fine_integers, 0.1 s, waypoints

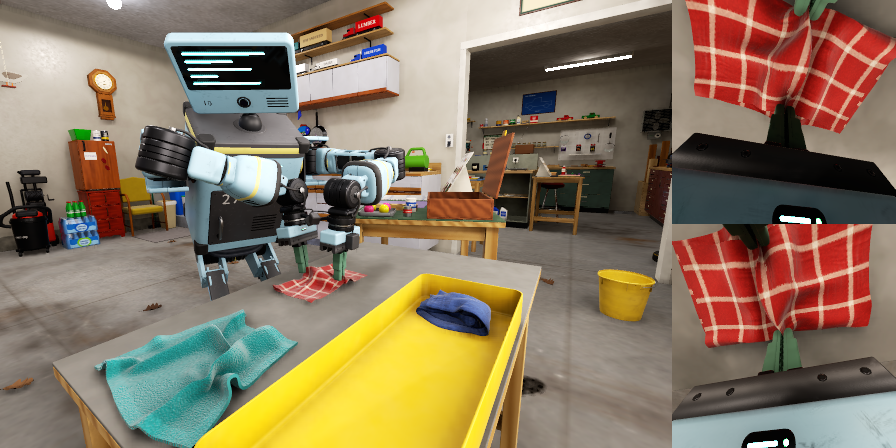R 413 32 28, 15 6 -99, 38 -92 0, 2. L 517 78 29, -6 -3 -100, -38 92 0, 2. Base. Camera 1165 -348 302, -83 54 -18, 55 84 -2
41250,3178,2847,-30411,-6025,-2553,203,51744,7817,2874,5970,-30150,261,209,0,0,0

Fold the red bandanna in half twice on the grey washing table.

42087,2631,6847,-29999,-7672,-2562,302,50907,8365,6874,7705,-29808,377,301,1,0,-5
